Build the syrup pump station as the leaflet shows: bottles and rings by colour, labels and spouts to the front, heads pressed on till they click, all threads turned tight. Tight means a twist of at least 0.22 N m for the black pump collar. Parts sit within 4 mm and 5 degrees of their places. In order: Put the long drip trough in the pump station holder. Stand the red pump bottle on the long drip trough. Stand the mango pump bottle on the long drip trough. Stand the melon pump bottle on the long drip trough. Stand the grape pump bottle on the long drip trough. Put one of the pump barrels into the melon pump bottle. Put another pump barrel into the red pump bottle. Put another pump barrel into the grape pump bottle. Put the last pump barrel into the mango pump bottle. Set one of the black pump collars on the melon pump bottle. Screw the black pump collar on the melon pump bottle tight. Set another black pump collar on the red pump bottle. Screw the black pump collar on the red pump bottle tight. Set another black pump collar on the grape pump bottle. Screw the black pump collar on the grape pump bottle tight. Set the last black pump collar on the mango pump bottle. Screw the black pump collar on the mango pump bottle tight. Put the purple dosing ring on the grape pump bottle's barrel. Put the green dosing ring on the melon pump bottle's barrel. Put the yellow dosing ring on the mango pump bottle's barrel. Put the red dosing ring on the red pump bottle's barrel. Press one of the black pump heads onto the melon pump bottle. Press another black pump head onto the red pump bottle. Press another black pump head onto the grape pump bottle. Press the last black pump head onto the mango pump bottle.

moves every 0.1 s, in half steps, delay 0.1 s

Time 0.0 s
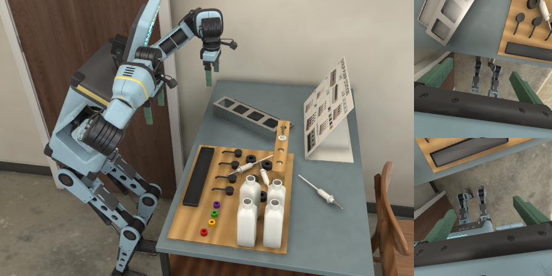C536 R444714579500600500475500403110e414689514 L495720647499600500474500403110e480687719

hold
R500496500 L500494500e507508498
R499482501e517500502 L499482501e520516494
R499468501e526494502 L499468501e524512489
R500456500499500499500e520480505 L500454500500500497500e519498485
R497446500e514472508 L499444499e513490483
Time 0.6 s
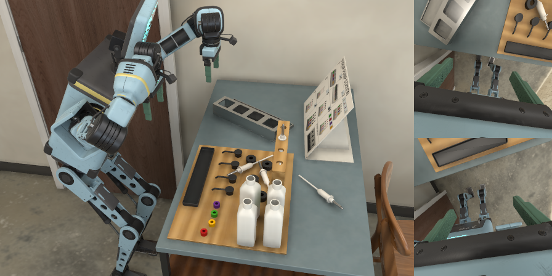C536 R444708579500600500475500403110e417688514 L495714647500600500474500403110e483689718

R497446500e510470507 L497446500e506482484
R497456500501500499500e504468504 L499456501e498472493
R499458501e500466503 L499458501e493460499
R499456501e497462506 L500454500e489454500
R500460500e495462506 L500458500e490458499
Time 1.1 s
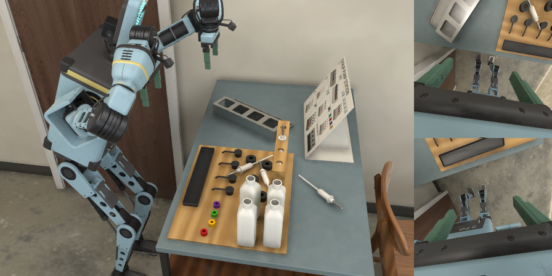C536 R443694579502600500475501403110e419679515 L494700647501600500474500403110e484682715

R500462500499500499500e492462503 L500462500e489462500
R500462500e487460505 L500464500e489462500
R501468499499500501500e487464505 L501468499e487466499
R504482498500500503500e490476502 L504484498e491480497
R507496498502500504500e493486499 L507500498500500503500e493490502
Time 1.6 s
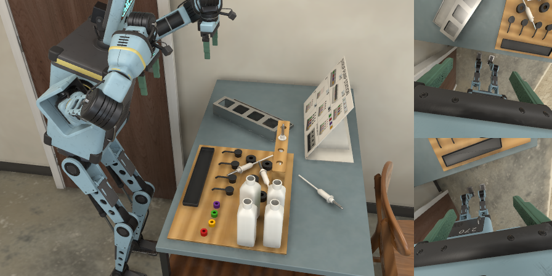C536 R443685579501600499475500403110e417668517 L495690647501600500474500403110e480671714

hold
hold
hold
hold
L497496500
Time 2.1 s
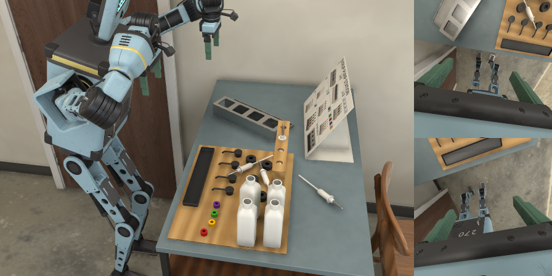C536 R444685579499600500475500403110e416667517 L496691647499600500474500403110e480670714

B502498497
B505494490
B508488482
B511483475
B514479468
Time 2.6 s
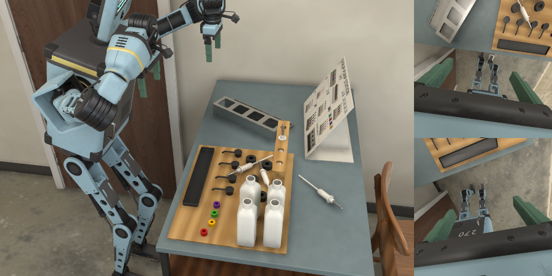C536 R443684573500600500472500404110e413667513 L497691639499600500470500405110e483670708

B517475462
R501500499 B520472456
B521469452
B522466448
B524464446
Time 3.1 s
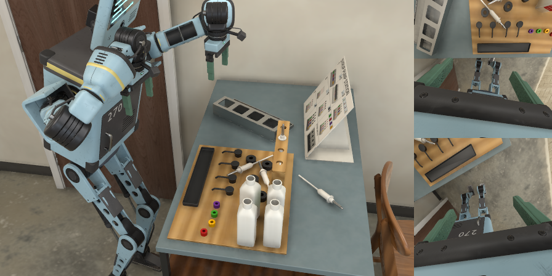C536 R437685546500600500456500410110e398667492 L501691602499600500455500411110e497670675

B525463443
B525462443
B524462444
B523464445
B523466447
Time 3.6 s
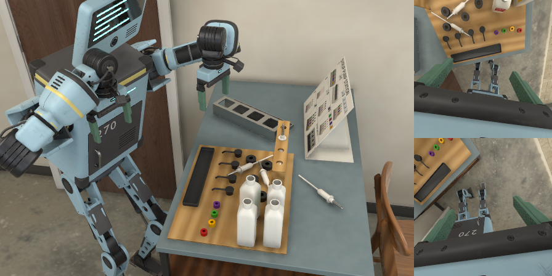C536 R421685511500600501438500422110e372667468 L495691552499600501437500422110e508670625

B522468450
B520470455
B517474460
B515478466
B512482472
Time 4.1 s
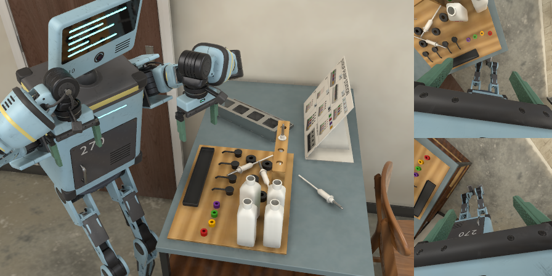C536 R402685486500600501425500434110e346667452 L483691513500600501424500435110e508670582

B509487480
B506492487
hold
hold
hold
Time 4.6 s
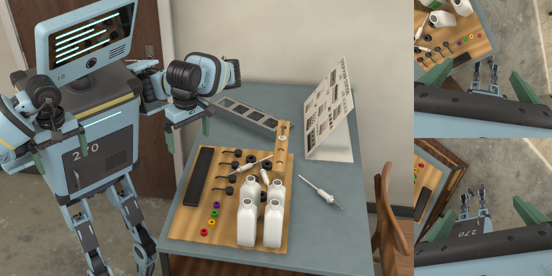C536 R396685480500600501421500438110e336667448 L478690502500600501421500439110e506670566

hold
hold
hold
hold
hold
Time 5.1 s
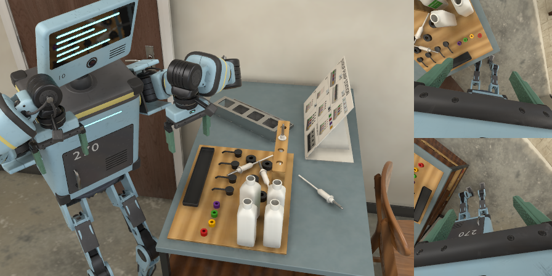C536 R396685480500600500422500438110e336667448 L478690503500600500421500439110e506670566

L500514508500490500460e505496513
L501528514500480500460e511494529
L501536520500472500460e513490539
L501542523500466500460e511488541
L501546525500464500460e513494542
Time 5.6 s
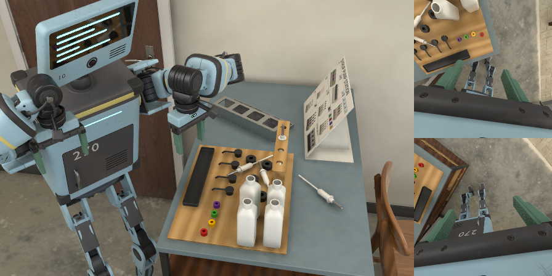C536 R396685480500600500422500438110e336667448 L478697506500600501432500426067e508669571

L501548525499464501464e510492539
L501546523499464501500
L502546524500464500500
L501546525500464500500
L501548525500464500500
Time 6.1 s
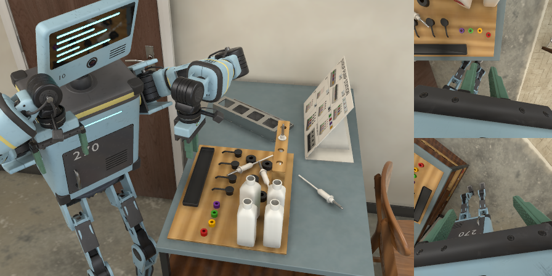C536 R396685480500600500422500438110e336667448 L479710513500600500462500408024e512669581

L501548525500464500500
L502548524500464500500
L501546523499464501500
L501546525500464500500
L501548525500464500500
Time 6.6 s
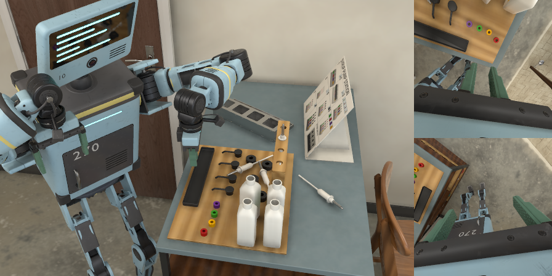C536 R396685480500600500422500438110e336667448 L479723520500600500496500400024e515674588

L502548524500464500500
L502546524500464500500
L501546525500464500500
L501546525500464500500
L499548524499464501500
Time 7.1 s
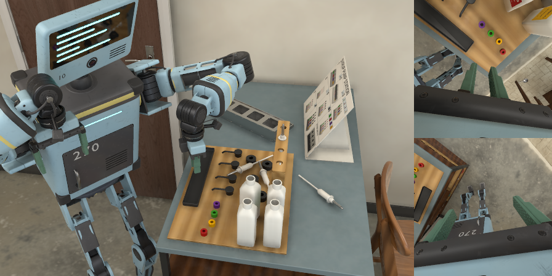C536 R396685480500600500422500438110e336667448 L480737527500600500531500405024e518680594

L502548524499464501500
L502546524500464500500
L501546525500464500500
L501548525500464500500e504516523
L501548525500466500500
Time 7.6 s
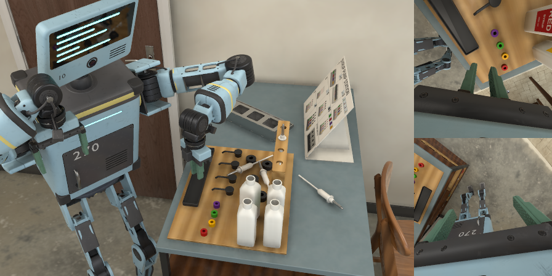C536 R396685480500600500422500438110e336667448 L480750534500600500562500421024e520686600

L502546524500466500500
L501546525500464500500
L501548525500464500500
L499548524500464500500
L501546525500464500500
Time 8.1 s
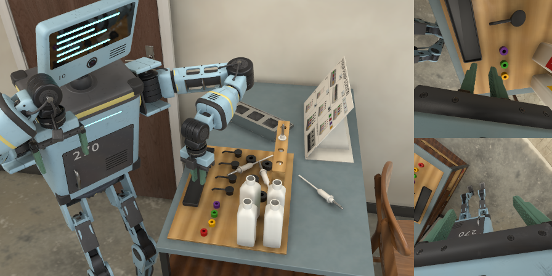C536 R396685480500600500422500438110e336667448 L480763541500600500584500446024e520692605

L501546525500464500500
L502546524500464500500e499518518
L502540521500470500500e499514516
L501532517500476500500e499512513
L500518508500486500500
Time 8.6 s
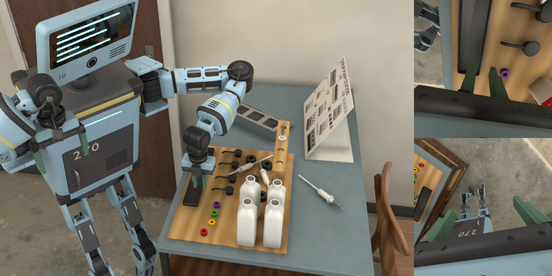C536 R396685480500600500422500438110e336667448 L481775548500600500597500476024e520698610

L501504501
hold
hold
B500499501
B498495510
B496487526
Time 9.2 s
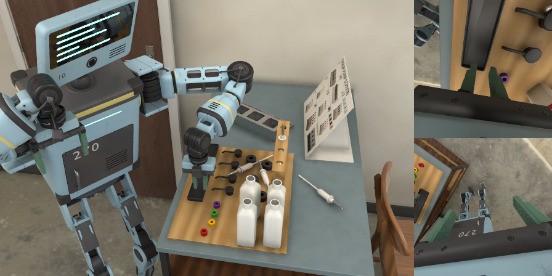C536 R396685480500600500422500438110e336667448 L481777548500600500598500480024e520699611

B494479540
B493476546
B493477544
B495483533
B497492516
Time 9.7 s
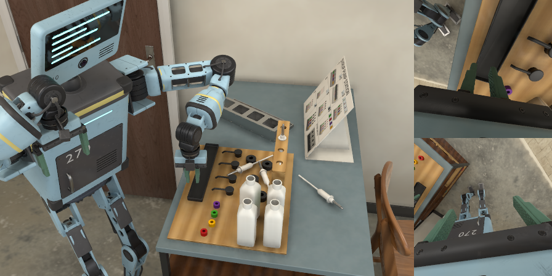C536 R398685478500600500431500428110e344667438 L472776558500600500600500494024e503699626

hold
hold
hold
hold
hold
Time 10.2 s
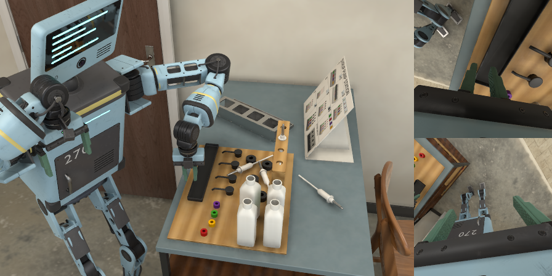C536 R399684479500600500433500426110e345667436 L471777560500600500600500496024e500699628

hold
hold
L500500497500510500500
L498500490500520500500
L497498489500522500500
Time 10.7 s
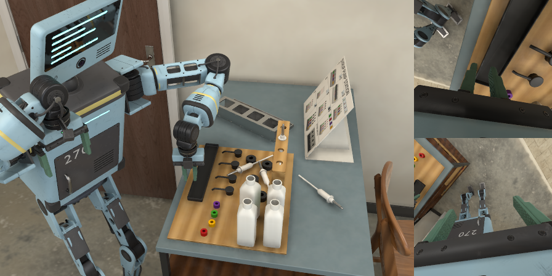C536 R399685479500600500433500426110e345667436 L471776560500600500600500493024e500699628

L497498492500520500500
L500498494499514499500
hold
L500500500500500500500
hold
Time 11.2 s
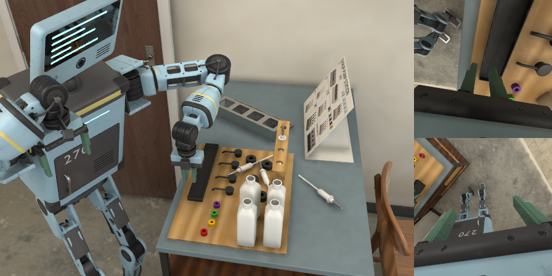C536 R399685478500600500433500426110e345667436 L471776558500600499598500479024e500699626

L500502503
L500512506
L502524510
L502536510
L502544507
L502540504
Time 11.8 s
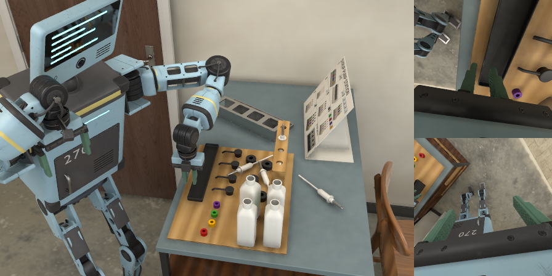C536 R399685478500600500433500426110e345667436 L471781559500600500598500479024e500701627

L500526503
L500512500
hold
hold
L500500500501498501476
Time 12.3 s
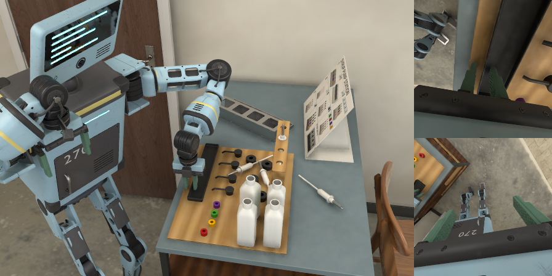C536 R399685478500600500433500426110e345667436 L471787560500600500598500479024e500704626

hold
L500500500500500500500
hold
hold
hold
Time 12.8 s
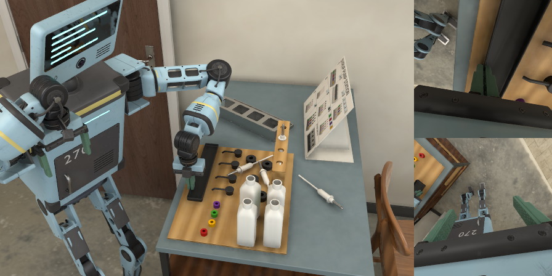C536 R399685478500600500433500426110e345667436 L471787560500600500598500480002e500704626

L500482500e500486500
L501464501500498500500
L508456512501488499500
L516458523503478500500
L524468533503470500500
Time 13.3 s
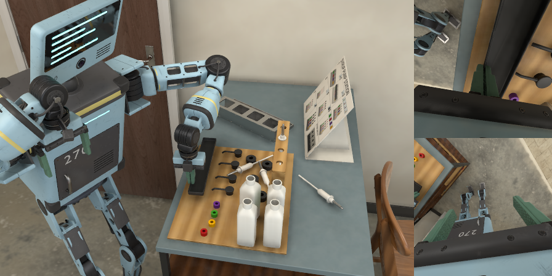C536 R399685478500600500433500426110e345667436 L472780562500600500599500486002e499701629

L528478537503466500500
L527486539503464500500
L527490539503464500500
L526492540503464500500
L524492542503462500500
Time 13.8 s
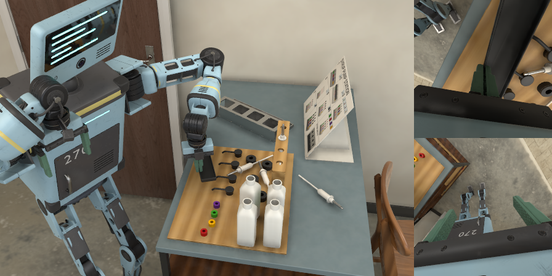C536 R399685478500600500433500426110e345667436 L480775572499600502598500519002e494700643

L524494542503462500500
L523494540503464500500
L521494542503464500500
L520496543501464501500
L519496545501464501500
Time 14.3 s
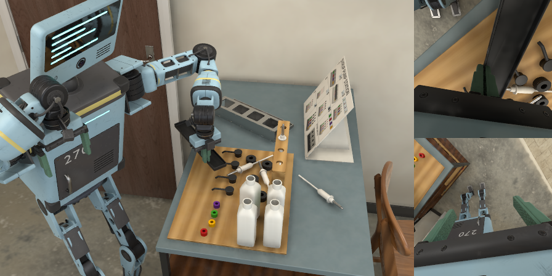C536 R399685478500600500433500426110e345667436 L486773583498600503585500553002e486701655

L519496545500464500500
L517496546501464499500
L516496545501464499500
L516496545500464500500
L514496546500464500500e457510534
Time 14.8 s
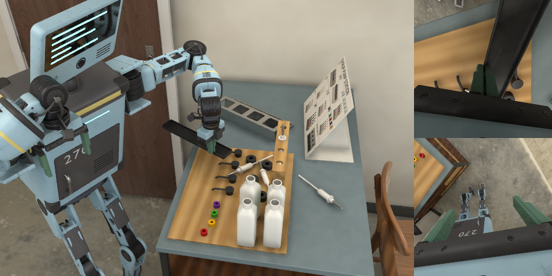C536 R399685478500600500433500426110e345667436 L492772595497600502562500579002e476702667

L513496548500462500500e459514533
L513496548500462500500e459512530
L516494548501464499500e459508530
L515498549501464499500
L513498548500464500500
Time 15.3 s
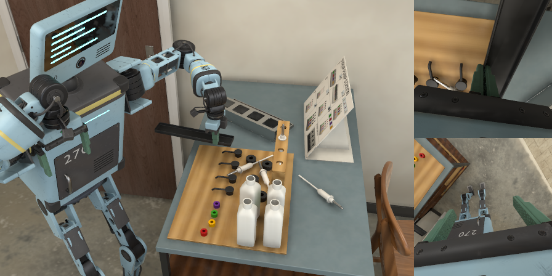C536 R399684479500600500433500426110e345666437 L496771608498600501530500595002e464705676

L514496546500464500500
L514496546500464500500
L515496549501464499500
L516494548501464499500e468510514
L516494548500462500500e471512511
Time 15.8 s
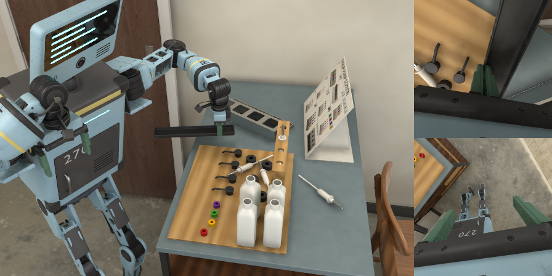C536 R399685478500600500433500426110e345667436 L500770621499600500495500600002e454706681

L516496545500462500500
L517496546500464500500
L516496548500464500500
L514496546501464501500
L517496546501464501500e485508505
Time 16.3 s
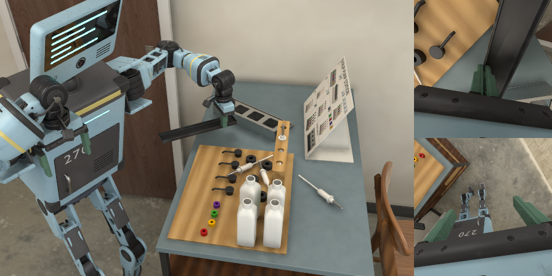C536 R399685478500600500433500426110e345667436 L505769634499600499460500592002e447708684

L517496546500464500500e482512505
L516496545500462500500
L516496545500462500500
L517498546500464500500
L517498546500464500500
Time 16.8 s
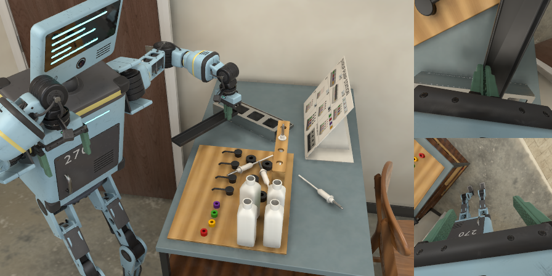C536 R399684478500600500433500426110e345667436 L510768647499600499430500571002e444709685

L514498546500464500500e494510500
L514498546500464500500
L514498546500464500500
L516500545501464501500
L516500545501462501500
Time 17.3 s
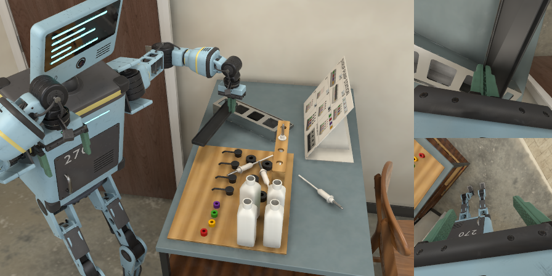C536 R399685478500600500433500426110e345667436 L515768660500600499410500543002e442710685

L516498545501464499500e504504498
L514498546501464499500e501508499
L514500546500462500500
L517500546500464500500
L516498545500464500500
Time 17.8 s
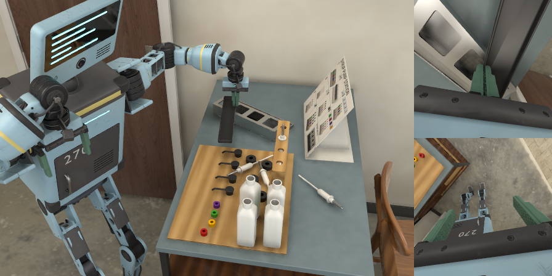C536 R399685478500600500433500426110e345667436 L520768672500600500400500508002e443710685

L514498543500464500500
L516500545500464500500e513504495
L516500545500464500500
L516500545499464499500
L516500545500462500500
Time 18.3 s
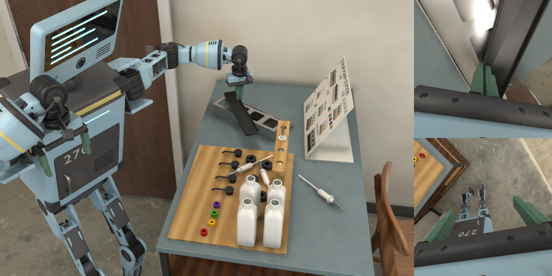C536 R399684478500600500433500426110e345667436 L525768685500600500404500473002e447710684

L514500543500462500500
L516500542500464500500
L516502545500464500500e524502489
L517506543500464500500
L514510541500466500500
